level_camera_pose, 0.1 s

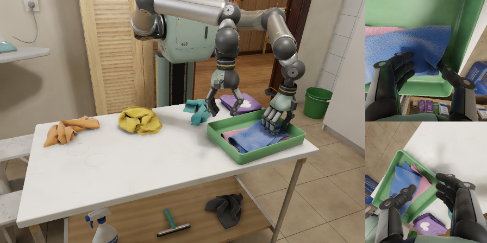R 156 426 793, 5 99 -12, -93 9 35, 41, tips 0 -30 145, 23 28 147, 0 28 147, -23 28 147. L 384 530 863, -3 100 -1, 91 3 42, 50, tips 0 35 145, 23 -33 147, 0 -33 146, -23 -33 147. Base. Camera 1374, 2 51 86, 100 -3 0
R539606448505599488407509535041t500500500i500500500m500500500r500500500 L596633466497600499591503542050t500500500i500500500m500500500r500500500 B500500500

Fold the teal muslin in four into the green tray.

R539606448505599488407509535040 L597632466497600499591503542050
